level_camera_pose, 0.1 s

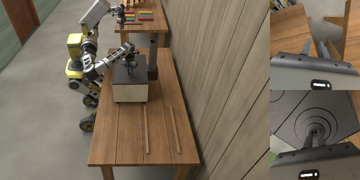R -41 840 1084, 0 100 0, 90 0 -44, 17. L -137 862 1856, 0 100 0, 45 0 89, 30. Base. Camera 1065, 0 68 73, 100 1 0
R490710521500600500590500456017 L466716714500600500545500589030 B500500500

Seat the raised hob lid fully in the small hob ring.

R490710521500600500590500456029
